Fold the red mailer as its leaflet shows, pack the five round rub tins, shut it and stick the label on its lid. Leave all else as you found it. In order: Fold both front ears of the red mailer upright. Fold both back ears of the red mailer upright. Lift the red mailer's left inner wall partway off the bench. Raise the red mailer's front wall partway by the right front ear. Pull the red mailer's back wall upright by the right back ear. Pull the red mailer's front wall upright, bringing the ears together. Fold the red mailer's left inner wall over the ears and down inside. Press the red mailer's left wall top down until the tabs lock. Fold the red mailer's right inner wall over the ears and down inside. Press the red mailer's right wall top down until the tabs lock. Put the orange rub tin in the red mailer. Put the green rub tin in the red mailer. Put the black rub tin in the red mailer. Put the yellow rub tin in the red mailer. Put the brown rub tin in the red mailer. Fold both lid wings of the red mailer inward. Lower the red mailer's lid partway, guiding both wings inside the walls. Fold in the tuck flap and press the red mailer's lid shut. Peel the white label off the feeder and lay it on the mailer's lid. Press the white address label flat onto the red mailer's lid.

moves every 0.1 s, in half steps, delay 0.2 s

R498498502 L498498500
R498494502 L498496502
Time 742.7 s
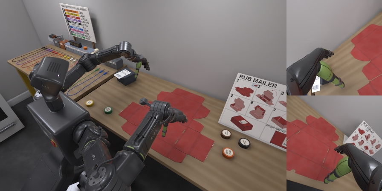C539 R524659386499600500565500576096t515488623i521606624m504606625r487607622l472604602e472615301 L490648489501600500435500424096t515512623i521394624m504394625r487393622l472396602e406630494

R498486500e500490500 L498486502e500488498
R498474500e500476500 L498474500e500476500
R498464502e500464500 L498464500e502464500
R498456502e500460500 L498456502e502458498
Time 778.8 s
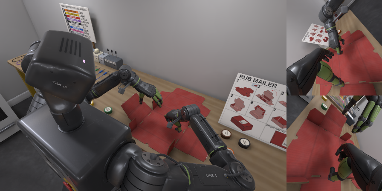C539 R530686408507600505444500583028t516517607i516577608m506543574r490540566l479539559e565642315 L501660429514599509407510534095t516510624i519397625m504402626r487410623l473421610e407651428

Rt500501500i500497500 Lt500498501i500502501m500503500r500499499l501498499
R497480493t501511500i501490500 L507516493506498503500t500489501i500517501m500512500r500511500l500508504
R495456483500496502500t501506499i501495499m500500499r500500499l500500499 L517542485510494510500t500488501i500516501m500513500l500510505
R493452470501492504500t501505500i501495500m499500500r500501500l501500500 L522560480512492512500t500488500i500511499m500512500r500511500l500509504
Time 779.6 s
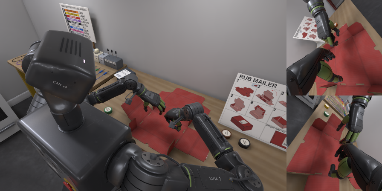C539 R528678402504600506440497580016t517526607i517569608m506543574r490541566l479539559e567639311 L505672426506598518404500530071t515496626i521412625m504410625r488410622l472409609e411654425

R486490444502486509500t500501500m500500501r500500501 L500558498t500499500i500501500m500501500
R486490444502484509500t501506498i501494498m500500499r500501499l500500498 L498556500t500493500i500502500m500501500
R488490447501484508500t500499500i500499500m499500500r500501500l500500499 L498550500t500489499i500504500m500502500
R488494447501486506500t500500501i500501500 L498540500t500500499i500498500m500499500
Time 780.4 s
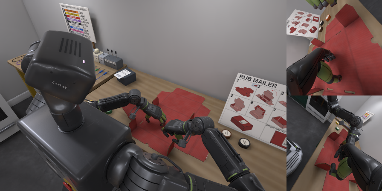C539 R523674378491599509424487564009t517529607i518564607m506543574r490541566l479539559e569634290 L507694425504598520404498528064t515493624i520415625m504412625r488412622l472410609e409661419

Re500496498 Li502494501
L494522501501500506500i502493501
Li502492501
Li502491500
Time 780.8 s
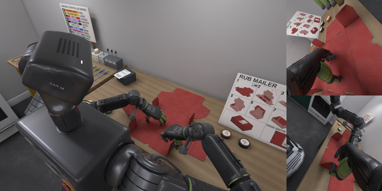C539 R522678376490599509423486563009t517529606i518564607m506543574r490541566l479539560e569634287 L507694425506598520404500528066t515494624i520416625m504412625r488412622l472410609e409661418

Li503491500
R502500502 Li503490500
R503500505 Li503489500
hold
Li503488500
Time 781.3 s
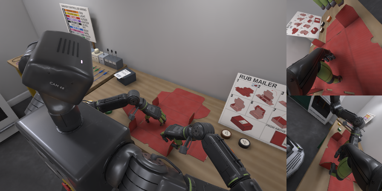C539 R522678376489599509424486563009t517529606i518564607m506543574r490541566l479539560e569634287 L507694425507598520404501528066t515494624i520416625m504412625r488412622l472410609e408661418

hold
Li503487500
R500504500 Li503487500
R500516500 Li503486499
R502528500 L498524498
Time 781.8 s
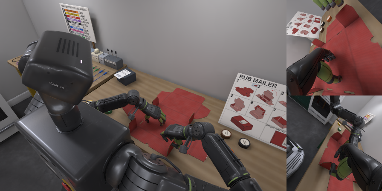C539 R522678376490599509423486563009t517529606i518564607m506543574r490541566l479539560e569634287 L507694425507598520404501528066t515494624i521415626m504412625r488412622l472410609e408661418

R502532502 Li503485499
R502528502 Li503485499
R502516500
Li503484498
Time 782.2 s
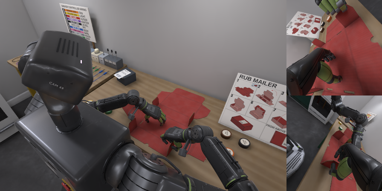C539 R522683376489599509424486563009t517529606i518564607m506543574r490541566l479539560e568636287 L507694425507598520404501528067t515495624i521414626m504412625r488412622l472410609e408661418

hold
Li503483498
Li503489498
Rt500502500i500498501 Li502490498
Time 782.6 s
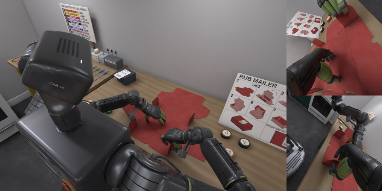C539 R522685376489599509424486563009t517529606i518564607m506543574r490541566l479539560e568637287 L507694425507598520404501528069t515495624i521409625m504412625r488412622l472410609e408661418

Rt500505500i500496501 Li502491499
Ri500495500
Ri501494500 Li502493500
Rt500502500i501494500 Li502493500
Ri501495500 Li502494500
Rt500497500i500494500
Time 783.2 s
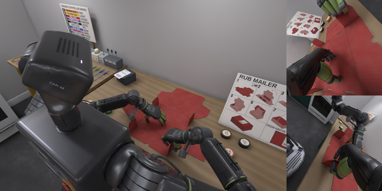C539 R522685376490599509424486563002t517534607i518559608m506543574r490541566l479539560e568637287 L507694425507598520404501528070t515495624i521409625m504412625r488412622l472410609e408661418

Rt500500499i500498499 Li502494499
Rt500499500i500498500 Li502495499
Rt500504500i500498499 Li502495500
Rt500505500i500498500 Li502496500
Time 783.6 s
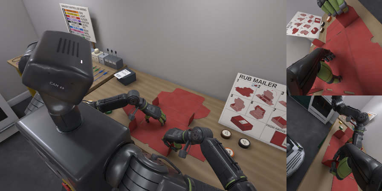C539 R522685376489599509424486563000t517534606i519553608m506543574r490541566l479539560e568637287 L507694425507598520404501528069t515495624i521409625m504412625r488412622l472410609e408661418

hold
Rt501502498i501496498 Li502497500
R503496505t501506496i502492495m500500497r500500497l500500498
R507492507t502510493i503488491l501500497
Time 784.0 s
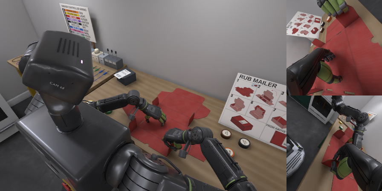C539 R522685376489599509424486563000t517537607i519552608m506543574r490541566l479539560e568637287 L507694425507598520404501528069t515495624i521410625m504412625r488412622l472410609e408661418

R510486514t501511493i501489492m500500497r500500497 Li502498501
R513484519t501512493i501488492m500500497r500500497l501501497
R519484528m500500497 Li502498501
R526486537m500500497r500500497l500500498 Li502498500
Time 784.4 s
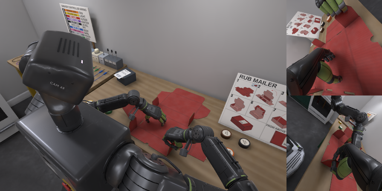C539 R523684377489599509424486563000t518537606i520551608m507543572r490541563l479539557e568637288 L507694425507598520404501528069t515495624i521410625m504412625r488412622l472410609e408661418

R531490542t502513493m500500497r499500497l500500498 Li503498500
R536494547 Lt500496500i502502500m500501500
R538506550t501513493m500500497r500501497l500501498 Lt500494500i501504501m500502500
R539516552 Lt500495500
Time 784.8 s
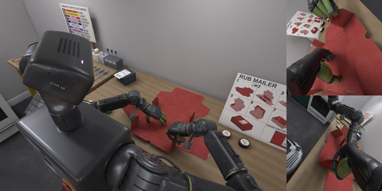C539 R527682383489599509423486563000t518537606i519550608m507543568r491541560l479540554e568637294 L508694425506598520404501528070t515494624i520407625m504412625r488412622l472410609e409661418

R534526545 Lt501497500i502504501m500501500
R530534538m500501498r499501499l500501499 Lt501499500m500499500
R523534529 Lt501500500
R516532521 Li502503500
